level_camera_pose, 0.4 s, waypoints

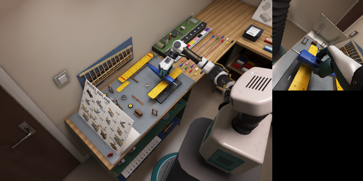R 157 1067 847, -12 98 -18, -69 -21 -69, 29, tips 15 24 124, 23 68 126, 6 68 125, -10 43 56, -22 42 51. Base. Camera 2071, -3 82 57, 100 4 0
R539767462488598482431479431029t500500500i500500500m500500500r500500500l500500500 B500500500

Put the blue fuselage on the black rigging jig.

R540769462486598485431479431014t503523494i499488497m499490496
